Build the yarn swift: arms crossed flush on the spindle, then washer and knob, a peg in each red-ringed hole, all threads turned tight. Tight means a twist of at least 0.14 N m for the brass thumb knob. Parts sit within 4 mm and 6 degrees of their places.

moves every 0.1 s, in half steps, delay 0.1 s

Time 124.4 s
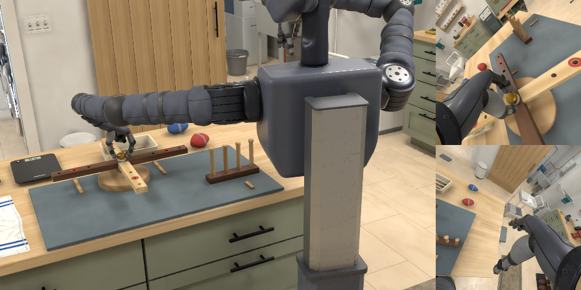C523 R549602703500600500484500599096t515488623i521606624m504606625r487607622l472604602e632573682 L405686695500600500408500460034t515478625i524429626m506429626r490459560l478459553e422623625

Ll500500503
Ll500500502
L500498500r500500502
hold
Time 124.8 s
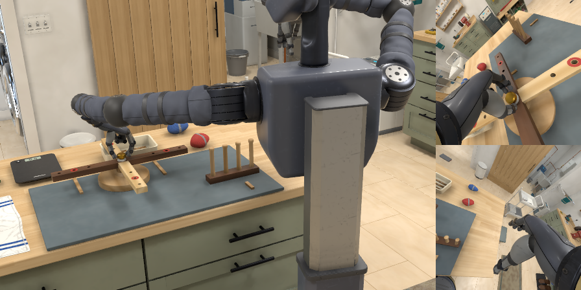C523 R549602703500600500484500599096t515488623i521606624m504606625r487607622l472604602e632573682 L405686695500600500408500460033t515477625i524429626m506429626r490461564l478461558e422623624

L500500500500494500500r500499501l501500501
L500500500500474500500r500499501
L500500500500448500500
L499498499501420501500
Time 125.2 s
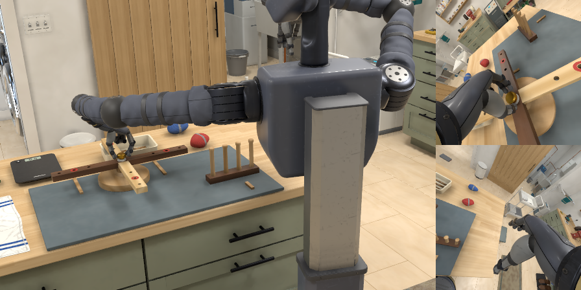C523 R549602703500600500484500599096t515488623i521606624m504606625r487607622l472604602e632573682 L405686695500600500415500447033t515477625i524429626m506429626r490460565l479461559e421623621

L499498499501406501500
L500498497501412499500
L501500499501422499500
L501502501500430500500
